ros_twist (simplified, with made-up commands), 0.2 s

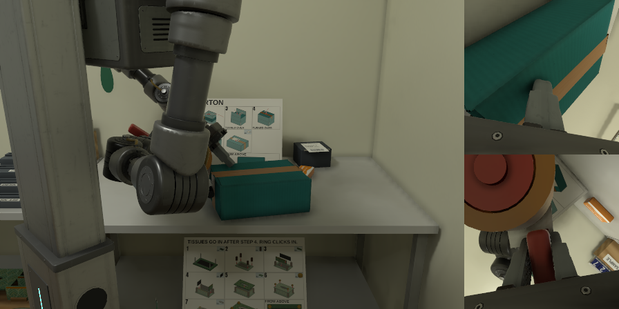R 251 168 192, 77 60 -24, -49 31 -81, 23. L 445 102 118, 31 -66 -69, 30 -62 73, 0. Base. Camera -384 -771 517, 66 69 -30, 72 -69 -1

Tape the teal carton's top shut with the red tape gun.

right_twist: {linear: {x: -0.002, y: 0.001, z: -0.030}, angular: {x: 0.00, y: 0.00, z: 0.00}}
right_gripper: {position: 0.000}
left_twist: {linear: {x: 0.000, y: 0.000, z: 0.000}, angular: {x: 0.00, y: 0.00, z: 0.00}}
left_gripper: {position: 0.000}
cmd_vel: {linear: {x: 0.000, y: 0.000}, angular: {z: 0.00}}
